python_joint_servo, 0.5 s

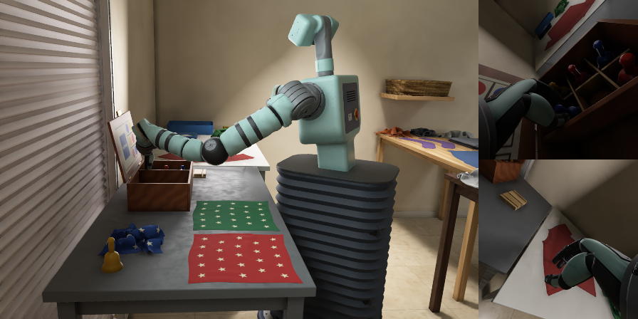R joints 22 80 -10 126 89 -75 48, 453 -310 187, 0 0 -100, 94 34 0, 23, tips 13 21 105, 18 57 105, 4 57 106. L joints 48 38 -5 63 91 -90 -20, 622 317 75, 0 0 -100, -67 74 0, 21, tips 12 -25 104, 18 -58 105, 4 -59 105. Torso joints 216. Base. Camera -345 1395 478, 46 -86 -24, -88 -48 3
right.servo_j([0.390, 1.402, -0.172, 2.198, 1.553, -1.314, 0.837])
right.gripper.move(0.023)
right.move_thumb(0.013, 0.021, 0.105)
right.move_index(0.018, 0.057, 0.105)
right.move_middle(0.004, 0.057, 0.106)
left.servo_j([0.832, 0.662, -0.093, 1.096, 1.586, -1.576, -0.354])
left.gripper.move(0.021)
left.move_thumb(0.012, -0.025, 0.104)
left.move_index(0.018, -0.058, 0.105)
left.move_middle(0.004, -0.059, 0.105)
torso.move(0.216)
base.move(0.000, 0.000, 0.000)

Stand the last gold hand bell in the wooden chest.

right.servo_j([0.389, 1.403, -0.171, 2.199, 1.552, -1.313, 0.837])
right.move_index(0.018, 0.058, 0.105)
left.servo_j([0.827, 0.710, -0.094, 1.202, 1.642, -1.652, -0.238])
left.gripper.move(0.027)
left.move_thumb(0.013, -0.019, 0.105)
left.move_index(0.017, -0.058, 0.106)
left.move_middle(0.004, -0.058, 0.105)
